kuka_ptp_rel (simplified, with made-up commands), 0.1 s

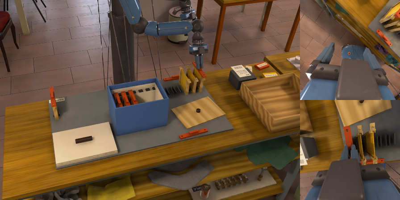R joints -36 14 86 -22 -90 64, 515 2 159, 35 -20 -91, -50 -87 0, 11. L joints 0 -39 142 0 -80 0, 287 216 212, 39 0 -92, 0 -100 0, 94. Torso joints 825. Base. Camera 1326 -1317 1200, -51 57 -65, 73 68 2

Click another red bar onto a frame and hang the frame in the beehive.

R: PTP_REL {A1 -0.02, A2 0.05, A3 -0.44, A4 -0.02, A5 0.32, A6 0.15}
R: GRIP(0.0)
L: PTP_REL {A1 0.27, A2 0.06, A3 -0.05, A4 0.13, A5 -0.02, A6 -0.26}
